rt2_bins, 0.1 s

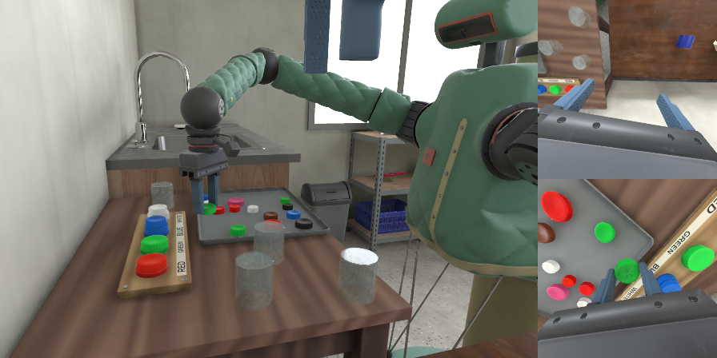R 711 70 68, 0 0 -100, 50 87 0, 41. L 559 522 333, 0 0 -100, 0 100 0, 110. Camera 621 776 301, -6 -97 -24, -100 6 1

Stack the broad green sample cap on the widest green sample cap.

0 139 143 129 128 128 128 171 128 128 128 128 128 128 0
